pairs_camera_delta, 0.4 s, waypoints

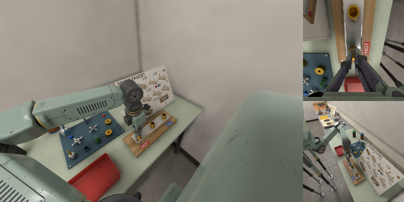R -72 156 517, 0 78 63, 68 46 -57, 6. Base. Camera 536, 0 -78 -63

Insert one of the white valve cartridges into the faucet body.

position x=+0 y=+2 z=+2 rotation rx=-0.1 ry=-0.1 rz=+0.0 grip=-6 | base forward=+0 left=+0 turn_left=+0.0
